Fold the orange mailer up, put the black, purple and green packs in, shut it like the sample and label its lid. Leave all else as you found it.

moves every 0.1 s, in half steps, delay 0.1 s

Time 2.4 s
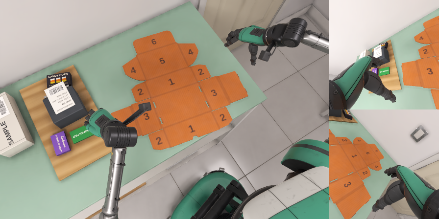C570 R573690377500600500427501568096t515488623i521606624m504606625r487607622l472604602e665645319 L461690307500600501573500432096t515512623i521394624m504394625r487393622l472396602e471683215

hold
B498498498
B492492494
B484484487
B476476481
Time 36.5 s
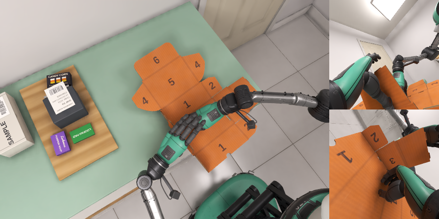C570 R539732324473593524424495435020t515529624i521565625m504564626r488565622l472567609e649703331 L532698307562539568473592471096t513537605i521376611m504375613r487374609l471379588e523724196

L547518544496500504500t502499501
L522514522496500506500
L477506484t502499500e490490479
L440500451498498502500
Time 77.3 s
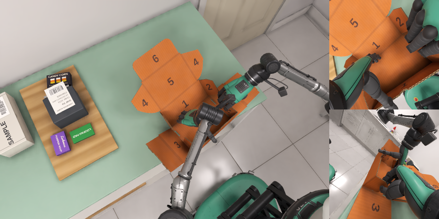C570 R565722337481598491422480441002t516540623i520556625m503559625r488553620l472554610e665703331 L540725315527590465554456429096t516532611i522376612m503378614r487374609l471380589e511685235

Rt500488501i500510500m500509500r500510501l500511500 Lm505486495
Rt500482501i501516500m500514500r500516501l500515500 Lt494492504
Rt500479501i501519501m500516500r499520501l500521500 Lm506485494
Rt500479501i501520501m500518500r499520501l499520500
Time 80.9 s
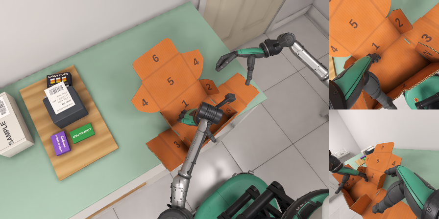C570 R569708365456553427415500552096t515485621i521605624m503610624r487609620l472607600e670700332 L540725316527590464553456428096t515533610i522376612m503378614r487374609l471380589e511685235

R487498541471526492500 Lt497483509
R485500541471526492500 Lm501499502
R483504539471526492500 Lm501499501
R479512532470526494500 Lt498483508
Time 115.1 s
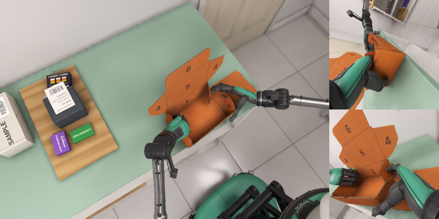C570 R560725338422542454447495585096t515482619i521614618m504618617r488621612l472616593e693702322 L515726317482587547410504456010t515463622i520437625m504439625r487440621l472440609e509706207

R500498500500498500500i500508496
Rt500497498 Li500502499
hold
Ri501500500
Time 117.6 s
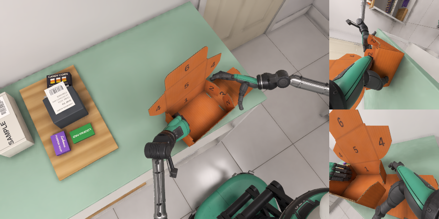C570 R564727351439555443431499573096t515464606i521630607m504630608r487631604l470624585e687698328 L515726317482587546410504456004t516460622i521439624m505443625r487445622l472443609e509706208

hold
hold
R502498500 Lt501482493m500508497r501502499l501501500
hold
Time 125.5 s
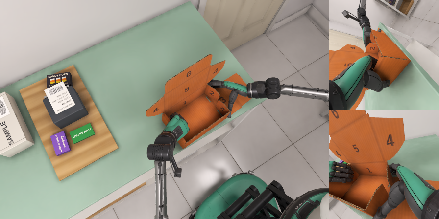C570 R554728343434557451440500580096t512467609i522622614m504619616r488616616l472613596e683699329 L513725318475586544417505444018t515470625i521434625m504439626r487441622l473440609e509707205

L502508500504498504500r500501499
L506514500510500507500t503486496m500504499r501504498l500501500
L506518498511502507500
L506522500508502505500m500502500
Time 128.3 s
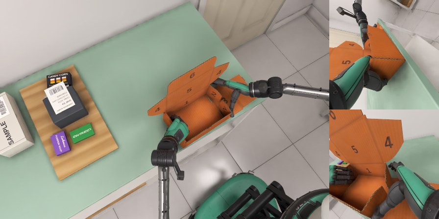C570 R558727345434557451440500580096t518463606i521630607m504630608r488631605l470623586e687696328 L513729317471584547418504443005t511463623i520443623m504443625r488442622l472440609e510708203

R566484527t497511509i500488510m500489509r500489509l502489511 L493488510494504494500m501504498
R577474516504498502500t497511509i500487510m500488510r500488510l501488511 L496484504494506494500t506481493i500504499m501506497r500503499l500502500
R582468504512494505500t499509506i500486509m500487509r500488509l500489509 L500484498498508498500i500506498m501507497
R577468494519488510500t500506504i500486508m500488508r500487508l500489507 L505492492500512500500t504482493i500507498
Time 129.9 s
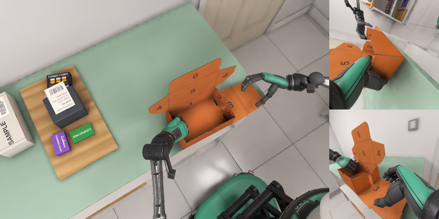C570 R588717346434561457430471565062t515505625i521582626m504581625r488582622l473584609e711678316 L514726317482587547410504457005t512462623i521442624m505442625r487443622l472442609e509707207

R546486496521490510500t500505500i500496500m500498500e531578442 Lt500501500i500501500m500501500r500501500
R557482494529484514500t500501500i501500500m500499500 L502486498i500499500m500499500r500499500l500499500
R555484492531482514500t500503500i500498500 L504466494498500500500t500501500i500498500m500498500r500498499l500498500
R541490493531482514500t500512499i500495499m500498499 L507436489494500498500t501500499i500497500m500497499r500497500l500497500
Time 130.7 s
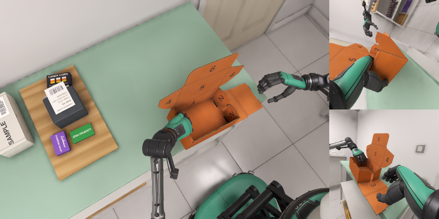C570 R602714345431564467428440535050t515515624i521580625m504580625r488581622l472583609e714704299 L518708314485590541410504457018t513469623i521436624m505436625r487436622l473435609e507699213

R510512501527484512500e484528497 L566518531485500493500t501503501i500499501l500497500
R510512499527484512500e482528497 L552558532488500495500
R508510499527484514500e480530494 L528584524
R508512497527484512500 L509590515
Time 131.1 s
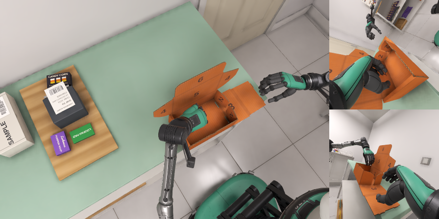C570 R604716345428564472431429513051t515514624i521580625m504580625r488581622l472583609e711710298 L531714319488594532410503457026t515474624i521433625m505433625r487432622l473430609e510702220

R508514497527484512500 L501580508
R510514499527484512500 L502560504i500499500
R512514501527484512500 L500544502
R510510501521488510500 L500532500
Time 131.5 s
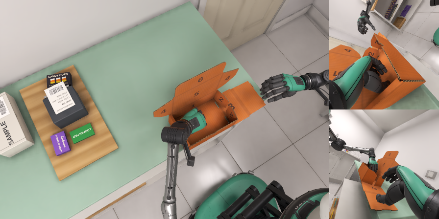C570 R606719345426562476438422491051t515514624i521580625m504580625r488581622l472583609e707715297 L531729321488594532410503457026t515474624i521433625m505433625r487432622l473430609e512707218

R504506498 L500528498
L498532498
R498500502500500500500 Lt501500500
L496532500t502500500
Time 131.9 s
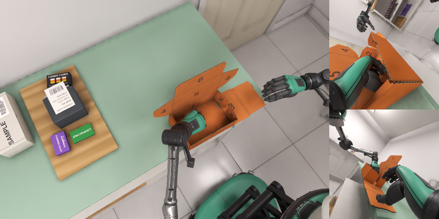C570 R607720344424562478441421482051t515514624i521580625m504580625r488581622l472583609e706716297 L532731321488593534410505457025t513474624i520434624m505433625r487432622l473430609e513708217

hold
L496532500t503499501i502497502
hold
R496502504 Lt504499501i503496502
R493502508 Lt504499500
Li503495502
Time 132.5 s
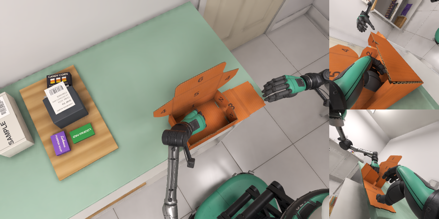C570 R607720345424561478441421482051t515514624i521580625m504580625r488581622l472583609e705716297 L532730321488593534410505457025t514474625i521434625m505433625r487432622l473430609e513708217

R496502506
hold
Li502494502
R498502504 Lt504499500
R505524508500496500500 Li502493502
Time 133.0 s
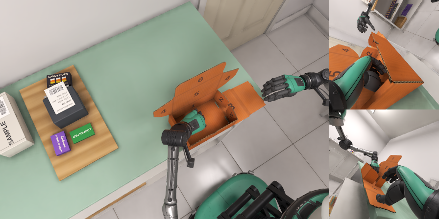C570 R607720345424561478441421482051t515514624i521580625m504580625r488581622l472583609e705716298 L531730321489593534410505457025t514474625i521435625m505433625r487432622l473430609e513708217

R513552515500494500500e491504507
R511562513498492500500 Lt504499500
R501554508500492498500 Li503492502
R480532494
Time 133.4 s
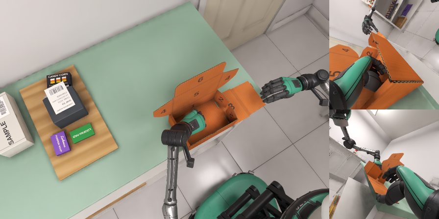C570 R609731346425561474442421480051t515514624i521580625m504580625r488581622l472583609e703718299 L531730321489593534410505457025t515474624i521435625m505433625r487432622l473430609e513708217

R459508483
R457476485 Li502491502
R466452495498500500500
R474434504498500502500e500484520 Lt504499500i502491502
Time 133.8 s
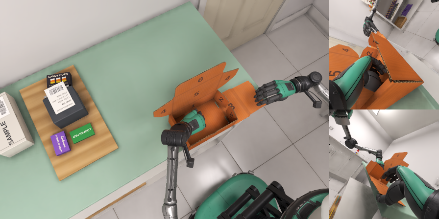C570 R602727344426562474442421479052t515514624i521580625m504580625r488581622l472583609e701719300 L531730321489593534410505457025t515474624i521434625m505433625r487432622l473430609e513708217

R475424506498500506500e498484524 Li502490502
R467418505497500508500e492488525
R458418503497500508500t499500500e484492529
R446418498497500508500e478494530
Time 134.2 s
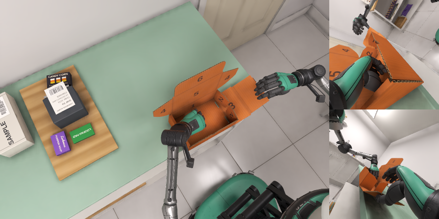C570 R595711344423558473446419480053t516512625i521580625m504580625r488581622l472583609e699716306 L531730321489593534410505457025t515474624i521434625m505433625r487432622l473430609e513708217

R438422491495500510500e470498530 Li502489502
R431432483495500512500t499502500e464504527
R426442476495500512500t499503500e460506525
R426458472495502510500
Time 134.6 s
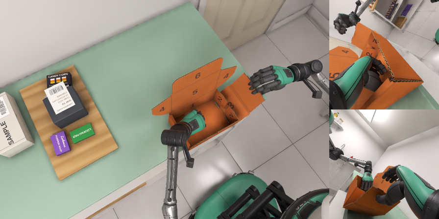C570 R582696340420552471451414482053t515512625i521580625m504580625r488581622l472583609e692716312 L531730321489593534410505457025t515473624i521434625m505433625r487432622l473430609e513708217

R432470471497502508500
R440484471498502506500t499503499 Li502489502
R444490472498500506500
R444494474498500506500
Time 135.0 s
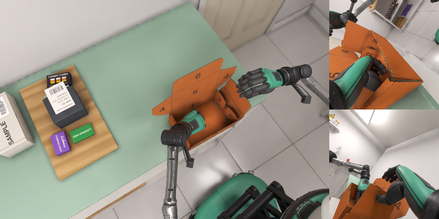C570 R569691333417548470455412484051t514514624i521580625m504580625r488581622l472583609e685718314 L531730321489593534410505457025t515473624i521433625m505433625r487432622l473430609e513708217

R448494476 Lt505500500i503488502
R492502499498500504500t500501500e498506496
R548512532498500506500e529504482
R584518555498502506500 Le498500496
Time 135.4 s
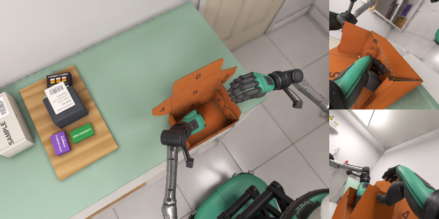C570 R568691333416545470458410485050t514515624i521580625m504580625r488581622l472583609e684720314 L531730321489593534410506457025t515472624i521433625m505433625r487432622l473430609e513708217

R592520559498500506500t501499501 Lt505501500i502489502
R590522557
R586522557 Lt504501501
R586520557500500502500t500499500 Li502488503
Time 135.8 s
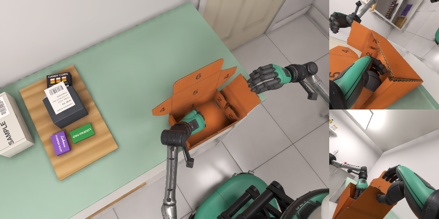C570 R586694343414542470461409486052t515514625i521580626m504580625r488581622l472583609e691720308 L531730321489593534410505457025t515473624i521433625m505433625r487432622l473430609e512707217

R586520555e509506483 Lt504502501
R559518539e503508488
R525510518498498500500
hold
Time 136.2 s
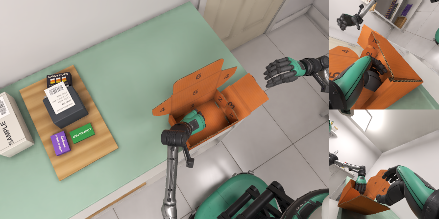C570 R599697350414540470462409486052t515513625i521580626m504580625r488581622l472583609e692721306 L531730321489593534410505457025t515473624i521434625m505433625r487432622l473430609e512707217

hold
R498502506
Lt504502501i503487502
R498506504502502498500t500496500i500505500m500505500r500505500l500503501
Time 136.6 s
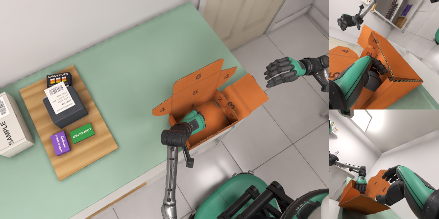C570 R599697351414540469462408486052t515513624i521580626m504580625r488581622l472583609e692721306 L531730321489593534410505457025t515473624i521434626m505433625r487432622l473430609e512707217

R498518502511504493500t500494500i500506500m500506500r500506500l500505500 Li503486502
R506536506517506491500
R522564522515506493500 Lt503503501
R532586531l500501500
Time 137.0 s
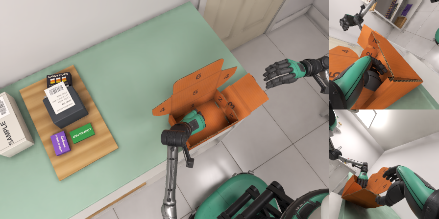C570 R601704352415547476457412479064t515508625i521586626m504586625r488587622l472588609e694721304 L531730321489593534410505457025t516472625i521433626m505433625r487432622l473430609e512707217

R520590526502500498500e495510490 Lt503504500
R499584512502500498500e492510493
R476570494
R459548483500498504500
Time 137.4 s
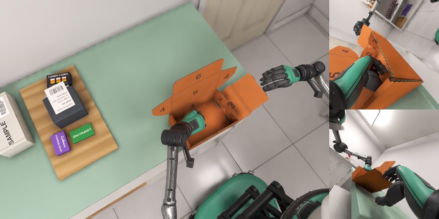C570 R602721354415547477457412478064t515507624i521586626m504586625r488587622l472589609e692724302 L531730321489593534410505457025t516474624i521434625m505433625r487432622l473430609e512707217

R451512480497494516500 Li503486502
R447482480494490524500 Lt502504501
R444464478498490520500 Li503485502
R440460475503490512500
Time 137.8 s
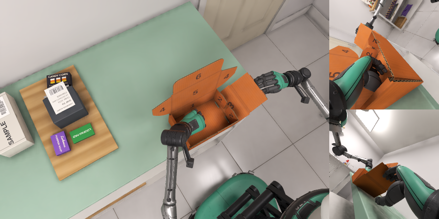C570 R592719349411536472470407477064t515507624i521586626m504586625r488587622l472589609e683729301 L531730321489593534410505457025t516474624i521433625m505433625r487432622l473430609e512707217

R440462475506488506500
R440468477506488502500t500501500r500498500l500498500e470496522
R442476477506490500500t501508500i500496500m500498500e472494522 Lt501504501
R442486477508492501500t501516499i500492500m500495500
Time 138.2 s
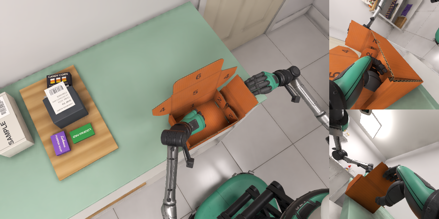C570 R579711342413535466475408470059t515511625i521584626m504585625r488585622l472587609e676729306 L531730321489593534410505457025t516473624i521433625m505433625r487432622l473430609e512707217

R442492477508492499500t501523497i500488499m500493499
R444496478508492499500t500497500i500501500m500499500r500499500l500499500
R447498480508492497500
R455500486511496493500i500509500 Li503485501
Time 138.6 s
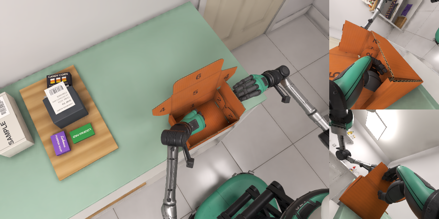C570 R569710338415538463476410464049t515516624i521580625m504582625r488584622l473586609e669729309 L531730321489593534410505457025t516473624i521433625m505433625r487432622l473430609e512707217

R464500493517502483500i500507500
R474502498524508476500
R480504500526510472500 Lt500504501i502487502
R482506501526512472500t500502500i500499500r500498500l500499500e526470530 Lt500498500i500498501m500501500
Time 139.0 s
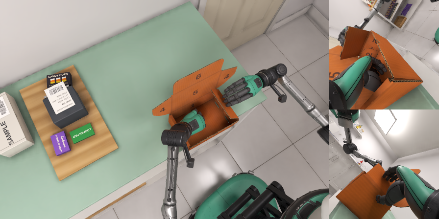C570 R564710337421555473462421452059t515511624i521586625m504583625r488584622l473586609e669725313 L531730321488593534410504457026t515473624i521431625m505433625r487432622l473430609e512707217

R484506503522512476500t500507500i500495500m500498500e524470526 Lt501492498i500503500m500502499
R488506503520510479500t500513499i500491500m500497500l500499500 Lt501488497i500505499m500503499
R488508503520510479500t501517498i499488500m500495500
R488510501520510479500t500495500i500497500m500499500 Lt501494499
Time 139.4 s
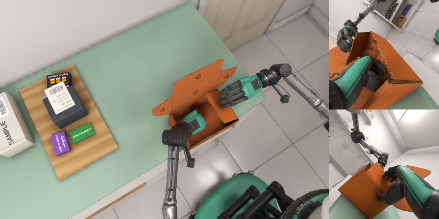C570 R562712337430570488446436444045t516521624i521581625m504580625r488583622l473584609e673719318 L532731321489593534410505457014t515464622i520435623m505436624r487432622l473430609e512707217

R488508499518510481500t499490500m500501500 Lt501501500i501500501m499500500
R488506499515508483500t499487500 Lt500504501i501499502m500499500
Rt500494500 Lt500506502i501498502m500498500
R494502502t500499500i500501500 Lt500506502
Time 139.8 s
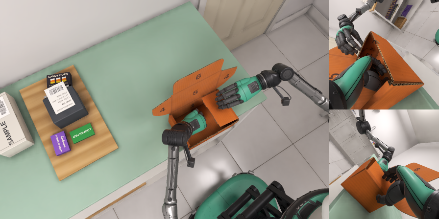C570 R561713337437578499437449442056t515511624i521581625m504581625r488582622l473584609e674715321 L532731321490593534410506457014t515464622i520435623m504435624r487432622l473430609e512707217

R496504502 Lt500506502i501497502
Lt500507502m500499501
Rt500502500i500499500m500499500r500499500l500499500
R492508501509504493500t500503500r500497500l500497500 Lt500507502
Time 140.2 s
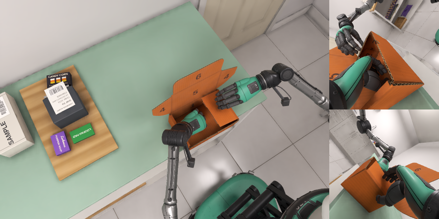C570 R561713337437578499437449442054t515512624i521581625m504581625r488582622l473584609e674715321 L532731321490593534410506457016t515465622i520435624m504433625r487432622l473430609e512707217

R490514501521510484500t501512500i500494500m500497500r500494500l500495500
R488518503528514478500t501523497i500488499m500494499
R488520503528516476500t503537490i500479497m500489498l500497500
R490524503526516476500t503533489i500480496m500489498r500495500l500495500
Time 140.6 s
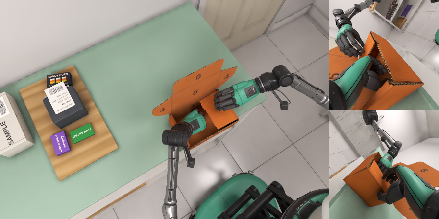C570 R560716338449584518426468441034t516525623i521573625m504575624r488577622l473579609e675711324 L532731321489593534410505457017t514466623i520436624m504433625r487432622l473430609e512707217

R486526499524516478500t502524493i500487498
R486528497520514479500t502517495i500490498m500495500r500491500l500491500 Lt501506501
R486534497518512481500t503509498i500494499m500498500 Li501495502
R488540499513510483500t504504500i500498500m500501501
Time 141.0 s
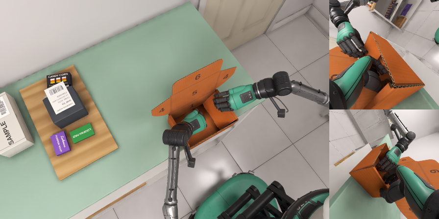C570 R561719339464586536417488446017t513533621i521564623m504566623r488569622l473571609e673708327 L532731321488593534410505457018t514468623i520437623m504433625r487432622l473430609e512707217

R490542501509508487500t502500501i500502501m500503501r500499500
R492536501505504492500t501501500i500501500m500501500r500501500l500501500
R494528504502502496500t499502499i500499499m500499499r500502500l500502500
R496524506500500498500
